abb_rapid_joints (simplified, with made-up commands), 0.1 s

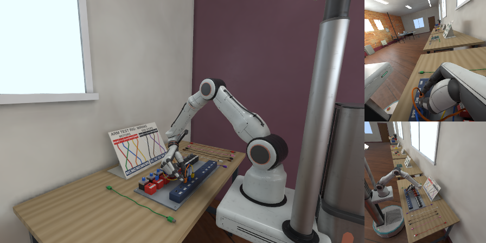R joints 17 44 95 -114 -109 119, 433 -3 81, -71 10 -70, 15 99 -1, 1, tips 18 49 177, 24 80 179, 9 64 89, -14 61 79, -31 59 72. Torso joints 521. Base. Camera 6 700 533, 52 -83 -19, -85 -53 2
MoveAbsJ [16.6,44.1,95.3,-114.2,-108.7,118.6], v10, fine, tool0;
g_MoveTo 1.4;
Set_thumb [18.4,49.2,177.2];
Set_index [23.7,80.1,178.8];
Set_middle [9.5,63.6,88.8];
Set_ring [-14.2,60.9,79.4];
Set_little [-31.2,59.2,72.2];
Set_torso [520.5];
Set_base [0.0,0.0,0.0];

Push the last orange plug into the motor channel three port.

MoveAbsJ [16.6,44.8,95.3,-114.5,-108.0,117.9], v40, fine, tool0;
g_MoveTo 0.0;
Set_thumb [23.4,77.2,168.2];
Set_index [26.7,54.1,168.8];
Set_middle [9.4,62.9,89.6];
Set_ring [-14.5,60.8,79.2];
Set_little [-30.7,59.2,72.0];
